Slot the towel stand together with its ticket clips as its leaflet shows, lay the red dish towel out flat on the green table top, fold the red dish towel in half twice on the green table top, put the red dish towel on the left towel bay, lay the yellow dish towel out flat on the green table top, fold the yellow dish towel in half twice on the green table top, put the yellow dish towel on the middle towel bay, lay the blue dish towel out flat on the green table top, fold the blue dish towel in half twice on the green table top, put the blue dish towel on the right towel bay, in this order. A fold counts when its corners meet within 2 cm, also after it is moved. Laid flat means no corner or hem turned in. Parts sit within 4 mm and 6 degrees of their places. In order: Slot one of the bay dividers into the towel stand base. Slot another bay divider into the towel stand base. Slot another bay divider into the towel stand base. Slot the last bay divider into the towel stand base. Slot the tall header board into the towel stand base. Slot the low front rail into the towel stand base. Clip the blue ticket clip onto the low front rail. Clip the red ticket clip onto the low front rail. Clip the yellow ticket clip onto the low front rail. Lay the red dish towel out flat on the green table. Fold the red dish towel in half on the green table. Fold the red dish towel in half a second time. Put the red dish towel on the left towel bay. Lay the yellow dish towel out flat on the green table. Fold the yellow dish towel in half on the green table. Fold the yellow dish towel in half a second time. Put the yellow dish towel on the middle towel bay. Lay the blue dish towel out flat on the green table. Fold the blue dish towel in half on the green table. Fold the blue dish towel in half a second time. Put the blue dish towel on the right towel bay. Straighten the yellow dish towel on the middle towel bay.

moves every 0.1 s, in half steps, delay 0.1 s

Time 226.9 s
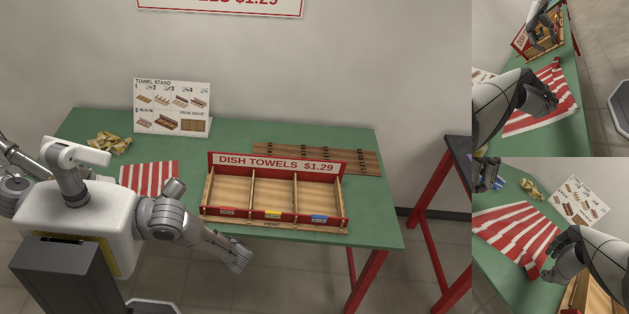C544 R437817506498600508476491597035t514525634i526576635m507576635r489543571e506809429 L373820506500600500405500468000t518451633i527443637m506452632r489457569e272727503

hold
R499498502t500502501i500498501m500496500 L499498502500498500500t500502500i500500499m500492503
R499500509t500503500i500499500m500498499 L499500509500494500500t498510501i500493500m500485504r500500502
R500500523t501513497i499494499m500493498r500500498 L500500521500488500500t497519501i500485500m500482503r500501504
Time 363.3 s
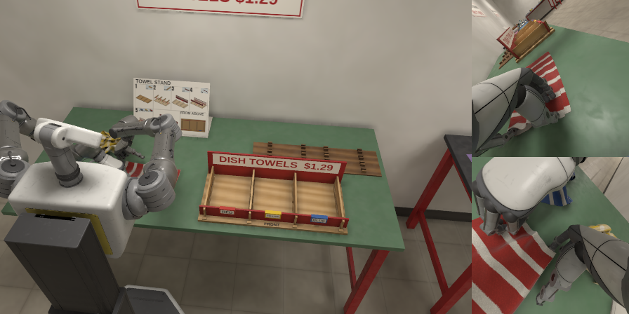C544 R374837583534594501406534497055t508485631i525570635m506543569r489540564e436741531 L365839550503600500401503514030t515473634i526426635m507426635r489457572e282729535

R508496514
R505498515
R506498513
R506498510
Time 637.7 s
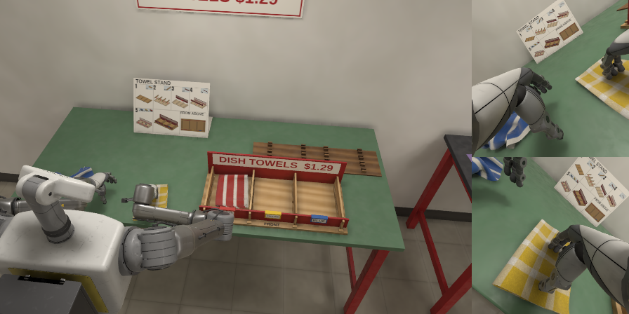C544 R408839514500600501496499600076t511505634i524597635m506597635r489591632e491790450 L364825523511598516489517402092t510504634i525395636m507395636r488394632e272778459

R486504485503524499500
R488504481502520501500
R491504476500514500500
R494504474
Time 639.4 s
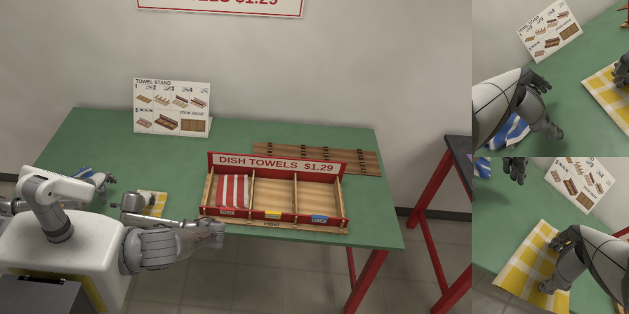C544 R404839505500600501514499599082t511503634i524601635m506600635r489601632e483798446 L363825523511598516489517402092t510504634i525395636m507395636r488394632e271778459

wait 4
R501504494
R502504492
R501504491
R501504489
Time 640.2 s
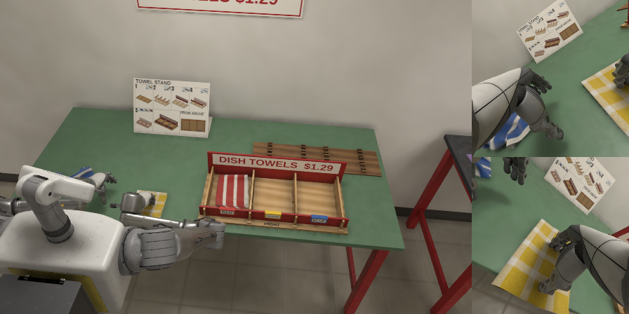C544 R404839504500600501514499599082t511503634i524602635m506600635r489603632e483798446 L363825523511598516489517402092t510504634i525395636m507395636r488394632e271778459

R500504488
R501504489
R501504491
hold
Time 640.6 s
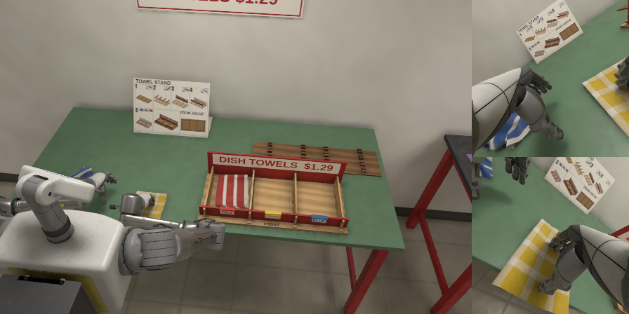C544 R404839503500600501514499599083t511503634i524602635m506600635r489603632e483799445 L363825523511598516489517402092t510504634i525395636m507395636r488394632e271778459

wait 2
R502500497502500501500m500502500 Lt500497500i500502500m500503500r500503500
R503496495t499496500 L499498497501500498500t500498500i499500500m500500499r500504500
R506486494503500502500 L498498496502502497500t500493501i500503501m500502500
R509476492505498503500 L496498491502502497500t500499500i500501500m500502500r500501500
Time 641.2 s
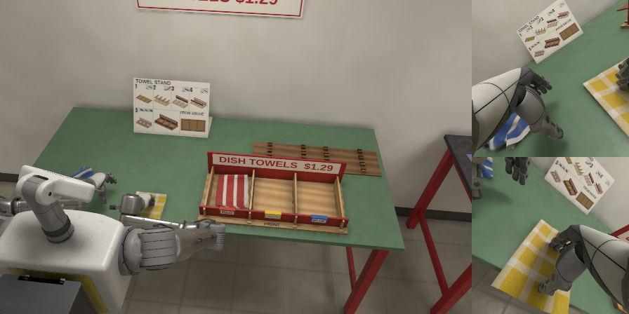C544 R404838502500600501514499599085t510501633i524602635m506602635r489603632e483799445 L363825523511598516489517402089t510501634i525396636m507397635r488396632e271778459

R516472484507498504500t500501500 L499500474504502493500t500498500i500501500m500501500
R524474474508498507500 L502504457505502491500t500493500i500503500m500503500e485514470
R532476465513498510500 L509506436510502490500t500500499i500499499m500501500e485528457
R536482456517498510500 L515510421513502489500t499500500i500499500e489542443
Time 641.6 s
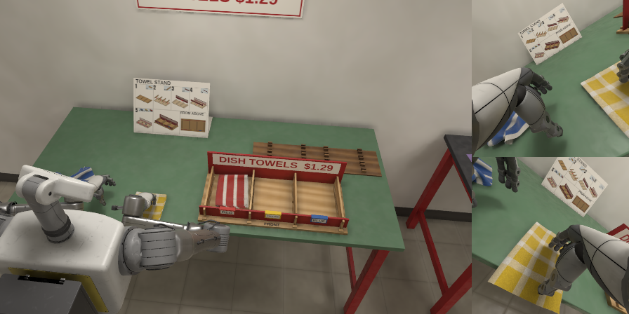C544 R407833500497600506513495599086t510500634i524602635m506602635r489603632e488799442 L363825518516597518488520403084t511498634i525397636m507398635r488398632e268779454

R539490448522498510500 L523514412516502488500t499504499i500500499m500499500e497554434
R538496446526498510500 L528518410518502489500e505558431
R534504445528496511500 L533522415518504489500e511558433
R527510449529496510500 L535524423519504490500t500501500e514556435
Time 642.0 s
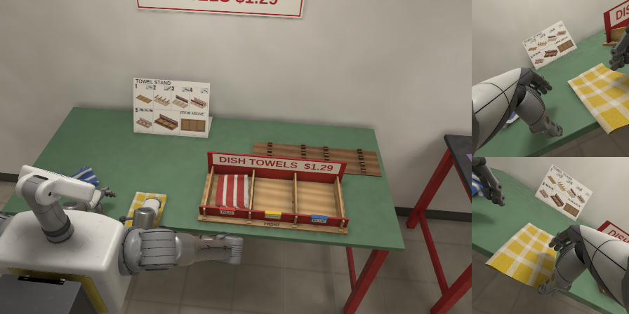C544 R414830490489597521512480597086t510500634i524602635m506602635r489603632e501800428 L368827501524593529489533406084t511499634i525398635m507398635r488398632e267790440

R517516454530496508500 L536524438519502490500e519550442
R507520463532496504500 L536524449521502491500e523544448
R502522469533496503500 L533524459521504491500e523536456
R500524472533496503500 L532524465521504491500e522532462
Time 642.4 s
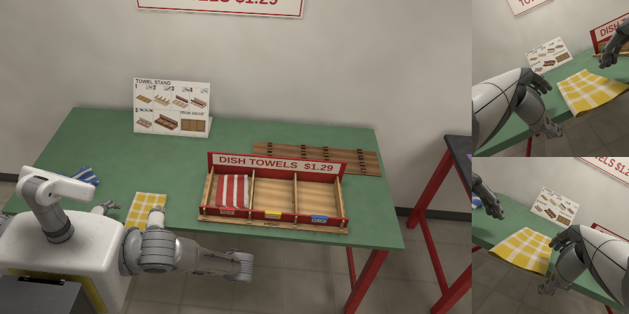C544 R418833482482589542511459591086t510500634i524602635m506602635r489603632e508801412 L376832488530585542489547412085t510500634i525399635m507398635r488398632e272801428

R498522476533496503500 L530520471523504492500e521526471
R496522479533496503500 L528518475524504491500e520522477
R494522487533494503500 L522520482526504492500e516516484
R491520495532494500500 L517518491528504491500e515512495
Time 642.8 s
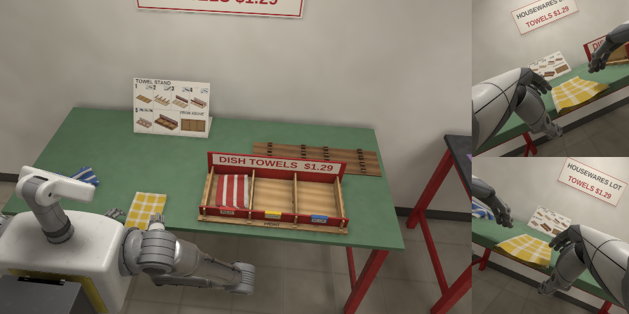C544 R418837478479576562510439578086t510500634i524602635m506602635r489603632e509804403 L383836482536575556490562422085t510500634i525399635m507398635r488397632e276807420

R488518500532496500500 L514516496530504492500e515508506
R489516503532496500500 L512516500530504492500
R491516504531496499500 L511516501530504492500
R492514507529496498500 L510514503529504494500
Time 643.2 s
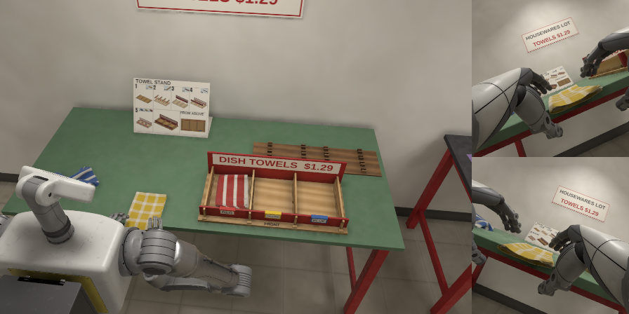C544 R416840478477558578508421561086t510500634i524602635m506602635r489603632e506806403 L386839482541559570492578438085t510500634i525399635m507398635r488398632e280809421

R493510512523496500500 L508510509524504495500
R495506518519496499500 L509506517516504496500
R498502524513498498500 L509502524511502497500
R502502529507500500500 L507502527507500500500
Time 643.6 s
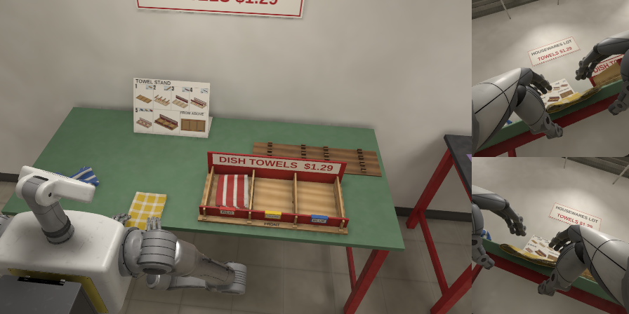C544 R414842481474543587506411546086t510500634i524602635m506602635r489603632e502808407 L388841485545544578494588454085t510500634i525399635m507398635r488398632e284811425

R502500529504500500500 L505500528505500499500
R501498526503500499500 L505498524503500499500
R502498517e496496519 L504498516503500499500
R501498510503500499500 L503498511
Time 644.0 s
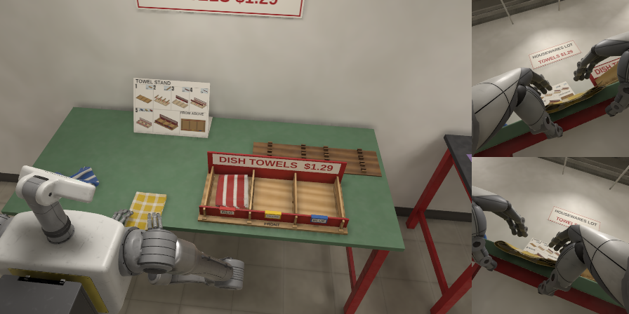C544 R414842488474539588505409542086t510500634i524602635m506602635r489603632e500808411 L390841491546540580495590458085t510500634i525399635m507398635r488398632e287811428

hold
hold
hold
hold
hold
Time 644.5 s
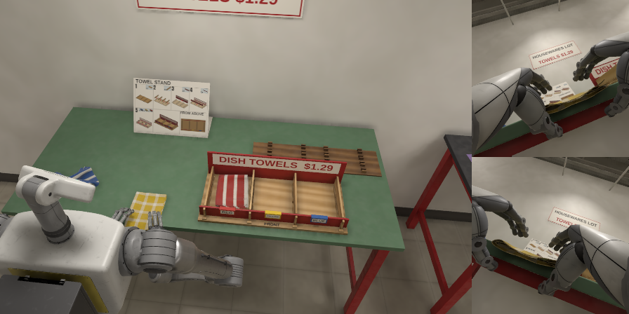C544 R414842489474538589505409541086t510500634i524602635m506602635r489603632e500808413 L390841492546539580495591458085t510500634i525399635m507398635r488398632e288811429

R500500500 L498500499
hold
R498500499
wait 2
R499494497497500501500t500503500i500498500m500498500 L499500497t500497500i500503500m500502500r500501500
R500492496t501506500i500495500m500495500r500496500 L500500496499500502500t501494500i500507500m500505500r500504500
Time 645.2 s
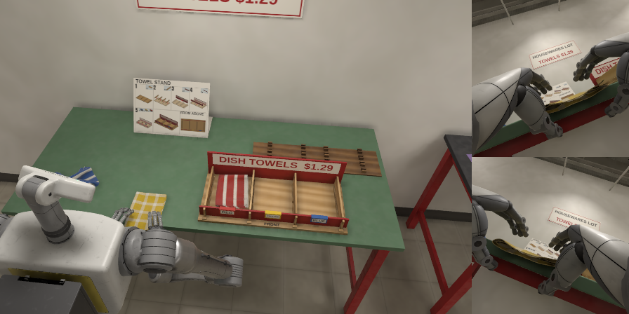C544 R414842489474538589505409541086t510500634i524602635m506602635r489603632e499808413 L390842492546539580495591458085t510500634i525399635m507398635r488398632e288811429

R499494495498500499500m500495500 L499498495
R499496495t501506500i500495500m500495500 L499496495t501495500i500507500m500505500r500504500
R499496497t501506500i500495500m500495500r500496500 Lt501495500i500506500m500505500r500504500
R499496497t501506500i500495500m500495500 L500496496t501495500i500506500m500505500r500505500
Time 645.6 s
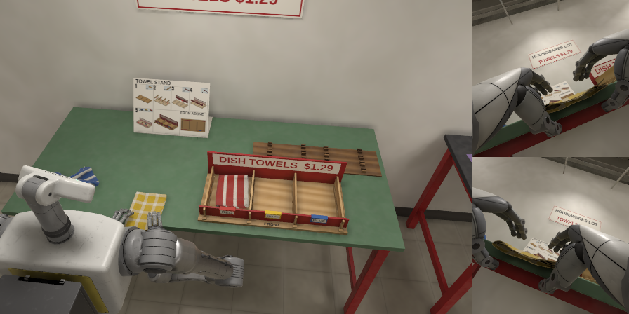C544 R414842489475540588505410542075t511506634i524597635m506597635r489599632e500807412 L390842492545540580495590458073t511494634i525406635m507403635r488401632e287811429

R499496497t501505500i500495500m500495500r500496500 Lt501495500i500506500m500505500r500505500
R500496496t501505500i500495500m500495500r500496500 Lt501495500i500505500m500505500r500505500
Rt501505500i500495500m500495500r500496500 L499498497t501495500i500505500m500505500r500505500
R500498496i500495500m500495500r500496500 L500496496t501496500i500505500m500505500r500505500
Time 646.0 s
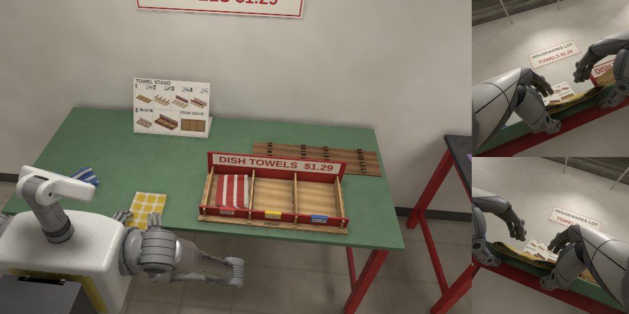C544 R414841488475540588505410542062t512512634i524591635m506591635r489595632e500807412 L390841491545540580495590458061t512488634i525413635m507409635r488407632e287811429

Rt501504500i500495500m500495500r500496500 Lt501496500i500505500m500505500r500505500
R498496496i500495500m500495500r500495500 L499498497t501496500i500504500m500505500r500505500
R498496496t501503500i500495500m500495500r500495500 L499498497t501496500i500504500m500505500r500505500
Rt500503500i500495500m500495500r500495500 L499496495i500504500m500505500r500505500
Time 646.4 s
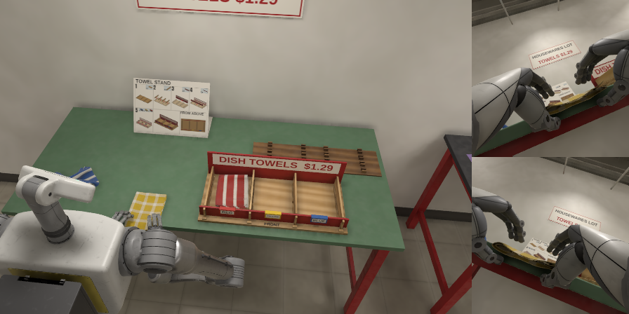C544 R414841488475540588505410542051t513517634i524584635m506585635r489589632e501807412 L390841491545540580495590458049t513483634i525419635m506416635r488413632e287811429

R500498496t500503500i500495500m500496500r500495500 Lt501497500i500504500m500505500r500505500
R500496496t500503500i501495500m500496500r500495500 Lt500497501i500504501m500505500r500505500
Rt500503500i501495500m500496500r500494500 L499498497t500497501i500504501m500505500r500505500
R499498497t500503500i500495500m500496500r500494500 L500496496t501497500i500505500m500505500r500506500
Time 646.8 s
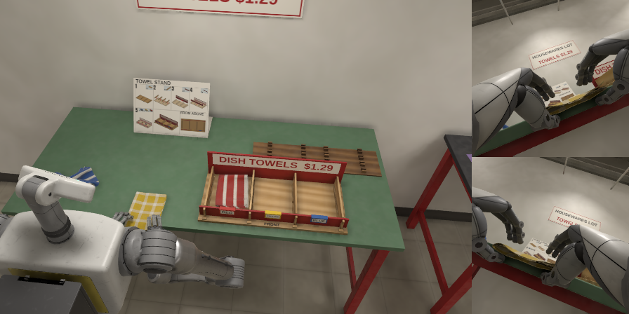C544 R414840487475540588505410542042t514520634i525578635m506579635r489583632e501807411 L390841490545540580495590458040t514479634i525424635m506422635r489420632e287810428

R499498495t500503500i500495500m500496500r500494500 Lt501495500i500507500m500505500r500506500
R499496495t500503500i500495500m501496500r500494500 Lt501495500i500507500m500505500r500506500
Rt500503500i500495500m501496500r500494500 L500498496t501496500i500506500m500505500r500506500
R499498497t500503500i500495500m500496500r500494500 L499496495t501495500i500507499m500505500r500506500
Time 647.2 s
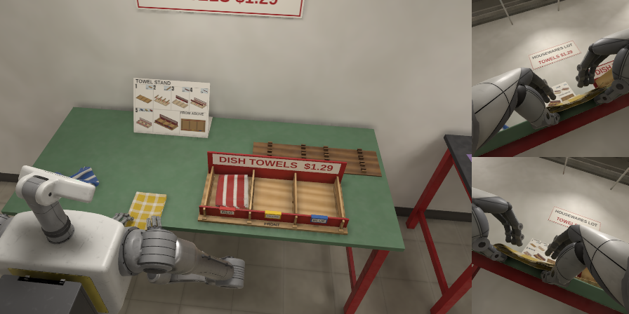C544 R414840487475540588505410542035t514523634i525573635m506575635r489577632e501807411 L390840490545540580495591458031t514475634i525430636m506427635r489426632e287810428

R499498497t500503500i500495500m500496500r500494500 Lt501495500i500507500m500505500r500506500
R500496496t501503500i500495500m500496500r500494500 L499498497m500505500r500506500
R500496496t501503500i500495500m500496500r500494499 L499498497t501495500i500505500m500505500r500506500
Rt501504500i500495500m500495500r500494499 L500496496t501495500i500507499m500505500r500506500
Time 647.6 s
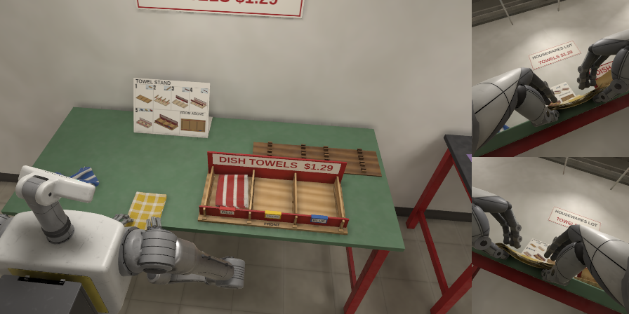C544 R414840486475540588505410542025t515527634i525566635m507569635r489568632e501807411 L389840489546540580495591458016t515469634i525439636m506434635r489434632e286810428

R499498497i500495500m500495500r500494500 Lt501495500i500506500m500505500r500506500
R498498496t501504501i500494500m500495500 L499498497t501495500i500505500m500505500r500506500
Rt501504501i500494500m500495500r500495500 Lt501495500i500505499m500505500r500506500
R499498497t501504500i500494499m500495500r500494500 L499498497t501495500m500506500r500506500
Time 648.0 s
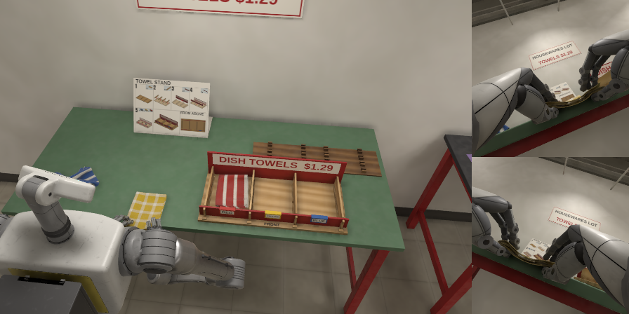C544 R414840486475540588505410542015t515531634i525560636m507564635r489561632e501807411 L390840489545540580495591458005t516464634i525444636m506440636r489442632e286810428

Rt501506500i500494499m500495500r500494500 Lt501494500m500506500r500505499
R501498498t501506500i500495499m500495500r500495500 Lt501497500m500507499
Rt501505500m500495500r500495500 Lt501492498i498505498m500504498
Rt501507500m500495500 Lt502484495i497509496m499506496r500501500
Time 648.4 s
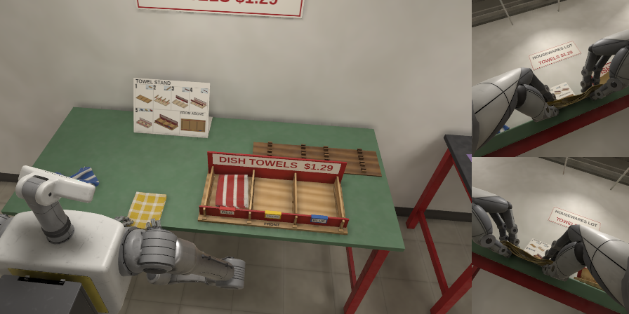C544 R414839486475540588505410542005t516536635i526554636m507558635r489555632e501807411 L389839489545540580495591458003t516464636i526446636m507443637r489448631e286810427

Rt501504499m500494499 Lt503477492i497512495m499508495
Rt501509498i498496499m500497499 Lt503478493i497513495
Rt502516495i497492497m499495497 Lt502478493
Rt503523492i496489495m499494496 Lt502479493
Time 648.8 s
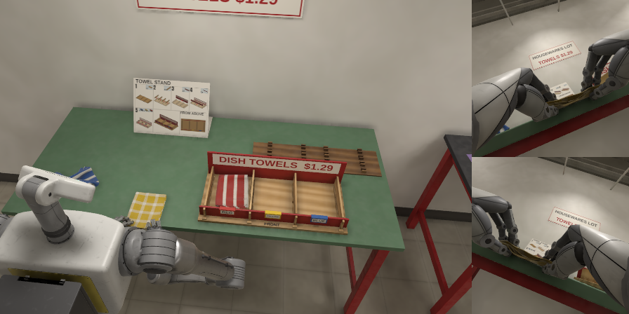C544 R414839486475540588505409542003t516536635i526554636m507555636r489554633e501807411 L389839489545540580495591458001t516462635i527446636m506443637r489449631e286810427

Rt503524492 Lt503478492
Rt503523492 Lt503478492
R500496500t503523492i498490496 L498496499t503478492
R500490500t503523492 L500490500t503478492
R500480500497500501500t503523492 L502480501498500499500t503478492
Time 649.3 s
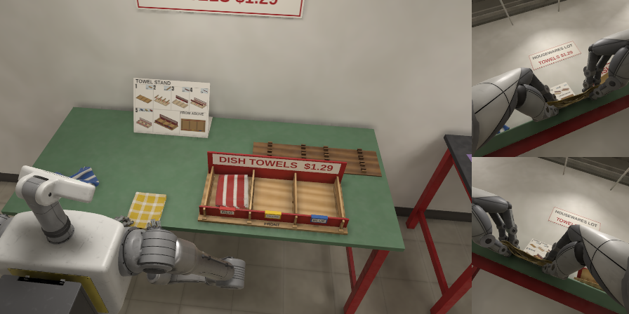C544 R414839486475540588505409542002t516536635i524552635m507555636r489554633e501807411 L389839489546540580495591458001t516462635i527447636m506443636r489448631e286810427

R501470503496500502500t503523492 L501470503496500500500t503478492
R502460508495500501500t503523492 L499460509493500500500t503478492
R501450514490500501500t503523492 L501450514490500501500t503478492
R503442523485502503500t503523492e523480513 L502440520486500501500t503478492e483486513
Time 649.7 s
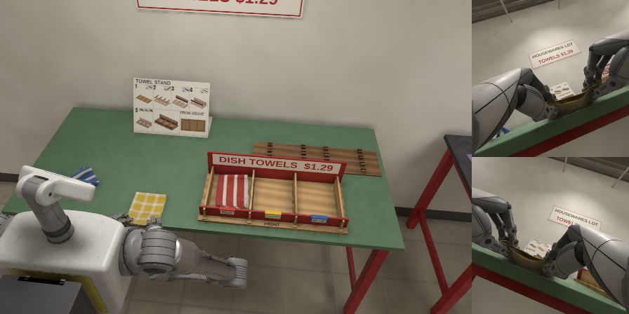C544 R414834487474542587505411545002t516536635i525552635m507555636r489552632e504806411 L390834490546543578495589455001t516463635i527447635m506444636r489448631e284809428

R506436526482500503500t503523492 L504434525482500503500t503478492e486484517
R504430532479500504500t503523492 L505430531479500504500t503478492e491486520
R505428535477500503500t503523492 L505430535477500503500t503478492e495488525
R506430538477500503500t503523492 L503430539476500502500t503478492e501486535
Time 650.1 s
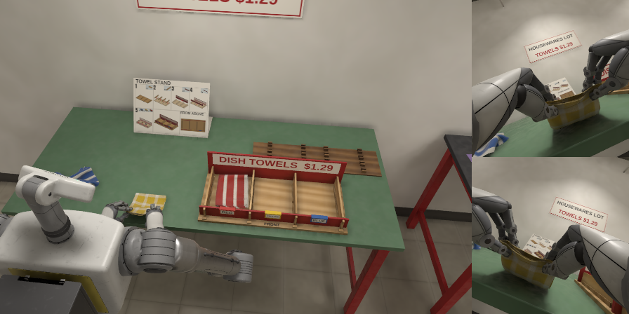C544 R415823492474552581507417555002t516536635i525552635m507555636r489552632e508801414 L390823495545552573493583445001t516463635i527447635m506444636r489448631e281806431

R507432541477500503500t503523492 L504432541477500503500t503478492e506482545
R506434545477502503500t503523492 L507436543477500503500t503477492e511478557
R506436545477502503500t503523492 L508436546477498503500t503477492e517472567
R507438548477500503500t503523492 L507436548477498503500t503477493e517464572
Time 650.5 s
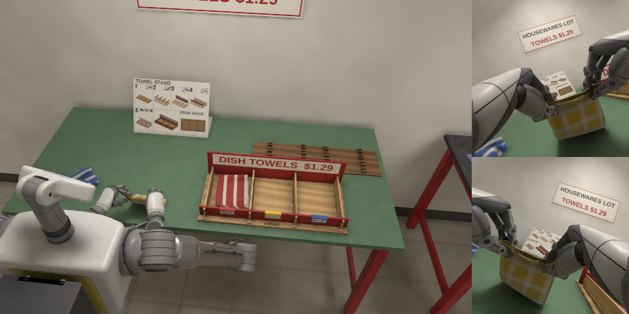C544 R416807502472567569509430571002t516536635i525552635m507555636r489552632e511795422 L391807505544567560491570429001t516463635i527447635m506445636r489448631e281802440

R507438548477500503500t503523492 L507438548477500503500t503477492e515456575
R507438548480500502500t503523492 L507440548480500502500t503477492e515450575
R507438548483500502500t503523492 L505440547482500503500t503477492
R507440548485502503500t503524492 L506440550485500503500t503477492
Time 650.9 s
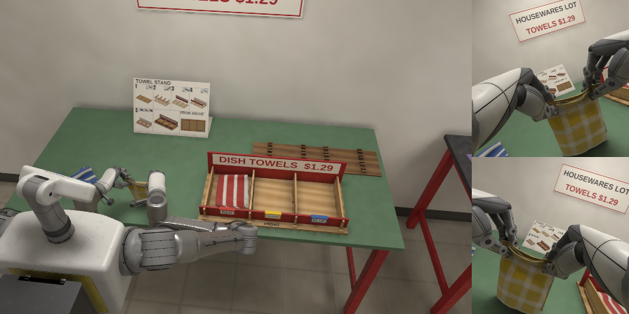C544 R417795512470577557510443582002t516536635i525552635m507555635r489552632e512785435 L393795515543576548490557419001t516463635i527447635m506444636r489448631e284793456

R506442550487502502500t503524492e501440554 L506442550487498502500t503477492
R508444551488500500500t503523492 L508442551489498503500t503477492
R510444552488500500500t503524492 L507444552489500503500t503477492
R508450551490500501500t503524492 L505450551490500501500t503477492e513444546
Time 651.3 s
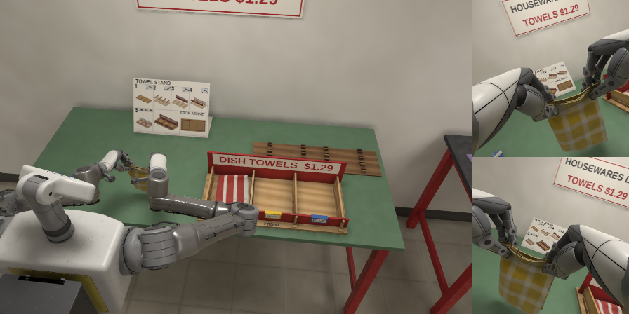C544 R418783523470582549511452587002t516536635i525552635m507555635r489552632e513772447 L394783526541582540489548413001t516463635i527447635m506445636r489448631e288782469

R508456551492500502500t503524492 L506456550491500499500t503477492e512450539
R507466548495500501500t503524492 L505466547493500500500t503477492e514460531
R506474545496500500500t503524492 L506474545t503477492e514468524
R506478545497502501500t503524492 L506478545497498501500t503477492
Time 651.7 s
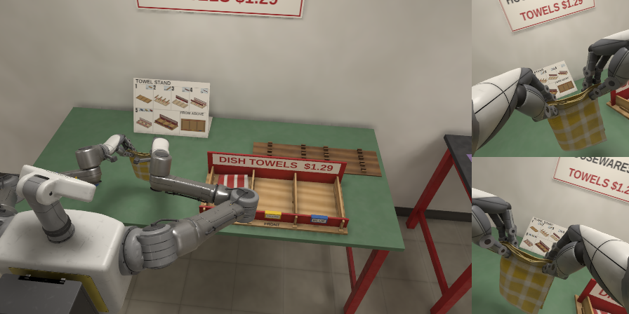C544 R420774535469585543511458590002t516536635i525552635m507555635r489552632e512762454 L395774537541585534489541410001t516463635i527447635m506445636r489448631e290771478

R507480543497502501500t503524492 L505480544497498501500t503477492
R507482541497500501500t503524492 L506484542497500501500t503477492
R506484538497500501500t503524492 L505484540t503477492
R504486530t503524492 L504486530498500499500t503477492
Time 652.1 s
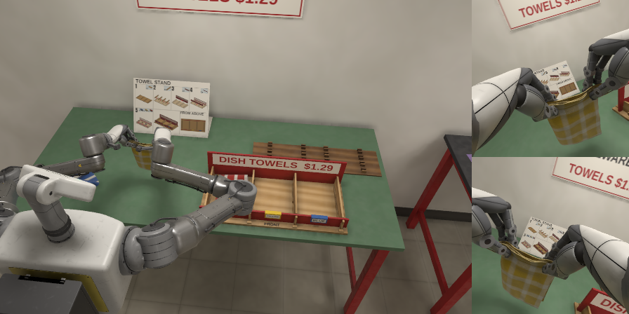C544 R421771545469586540511461592002t516536635i525552635m507555635r489552632e510757458 L397771547540586531489539408001t516463635i527447635m506445636r489448631e293766482

R503490518t503524492e494486510 L502490517t503477492
R500494507500500500500t503524492 L500494507t503477492
Rt503524492 Lt503477492
Rt503524492 Lt503477492
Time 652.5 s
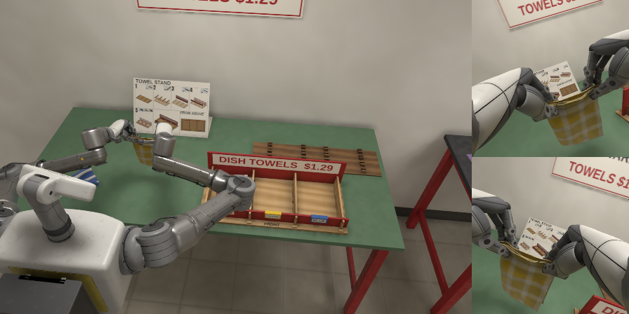C544 R422769550468586539511462592002t516536635i525552635m507555635r489552632e509754460 L397769552540586530489538408001t516463635i527447635m506445636r489448631e295764483

Rt503524492 Lt503477492
Rt503524492 Lt503477492
Rt503524492 Lt503477492
Rt503524492 Lt503477492
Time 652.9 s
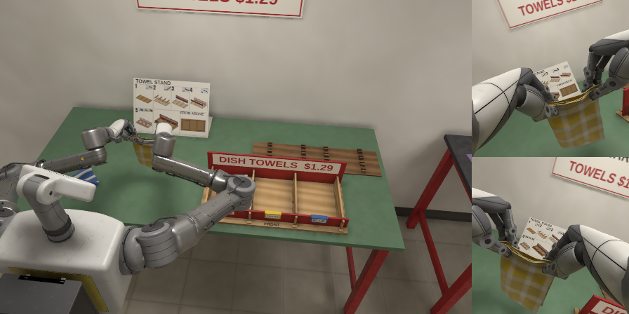C544 R422769550468586539511462592002t516536635i525552635m507555635r489552632e509754460 L397769553540586531489538408001t516463635i527447635m506445636r489448631e295764483

Rt503524492 Lt503477492
Rt503524492 Lt503477492
Rt503524492 Lt503477492
Rt503524492 Lt503477492
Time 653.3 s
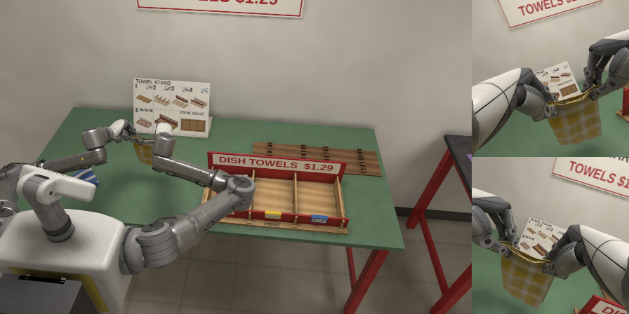C544 R422769550468586539511462592002t516536635i525552635m507555635r489552632e509754460 L397769552540586531489538408001t516463635i527447635m506445636r489448631e295764483

Rt503524492 Lt503477492
Rt503524492 Lt503477492
Rt503524492 Lt503477492
Rt503524492 Lt503477492 B500496500
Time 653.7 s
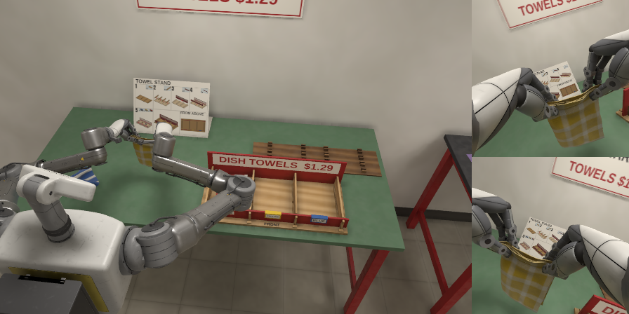C544 R422769550468586539511462592002t516536635i525552635m507555635r489552632e509754460 L397769552540586531489538408001t516463635i527447635m506445636r489448631e295764483

Rt503524492 Lt503477492 B500489500
Rt503524492 L502498497499500502500t503477492 B500480500
Rt503524492 Lt503477492 B500473500
Rt503524492 Lt503477492 B500466500
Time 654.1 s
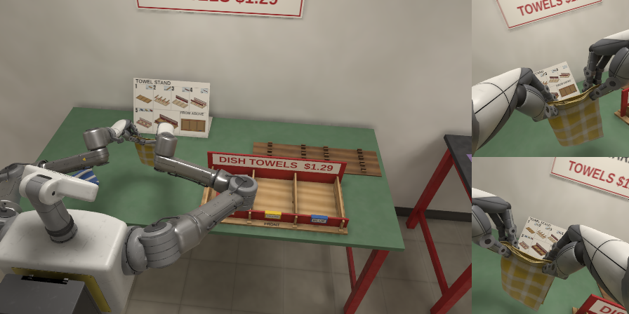C544 R425769549469587539511462592002t516536635i525552635m507555635r489552632e513754459 L400769552540586530489538408001t516463635i527447635m506445636r489448631e299763483

Rt503524492 Lt503477492 B499459500
Rt503524492 Lt503477492 B499453500
Rt503524492 Lt503477492 B500448500
Rt503524492 Lt503477492 B500443500
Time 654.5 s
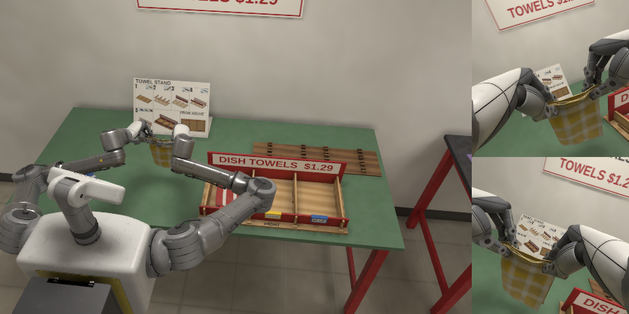C544 R443769547469586539511462592002t516536635i525552635m507555635r489552632e530754457 L418769550540587530489537408001t516463635i527447635m506445636r489448631e316763481

Rt503524492 Lt503477492 B499438500
Rt503524492 Lt503477492 B499434500
Rt503524492 Lt503477492 B500431499
Rt503524492 Lt503477492 B500429499
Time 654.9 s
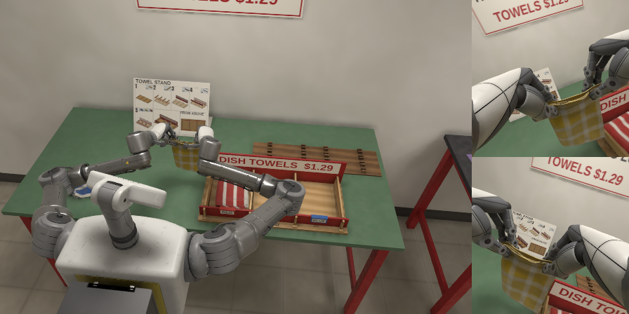C544 R469769544469586539511462592002t516536635i525552635m507555635r489552632e556754454 L444769547540587530489537408001t516463635i527447635m506445636r489448631e342763478

Rt503524492 Lt503477492 B499428500
Rt503524492 Lt503477492 B499428500
Rt503524492 Lt503477492 B500428500
Rt503524492 Lt503477492 B500429500
